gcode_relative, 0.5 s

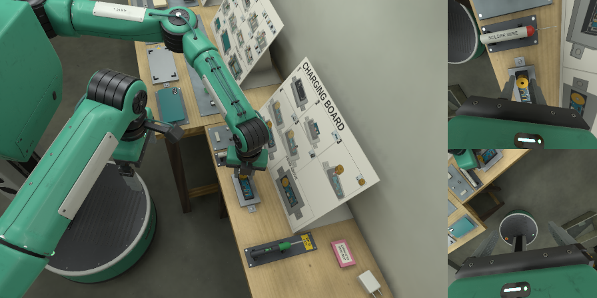R 480 -145 296, 0 0 -100, 0 -100 0, 110. L 701 -9 43, -2 0 -100, 100 4 -2, 33. Base. Camera 689 -462 876, -6 54 -84, 99 13 2

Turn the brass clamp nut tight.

T2 G91 G1 X-0.2 Y0.0 Z0.4 A0.6 B-0.3 C57.6 S32.5
